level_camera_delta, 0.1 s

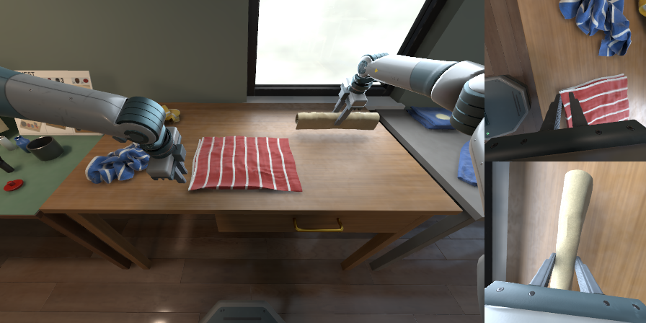R 425 445 716, 0 95 31, 0 31 -95, 47. L -190 440 370, 0 96 28, 0 -28 96, 20. Base. Head 0 45. Camera 1329, 0 71 70, 100 0 0

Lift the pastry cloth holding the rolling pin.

R469477495500500500490 L500500500 B500500500 E500499
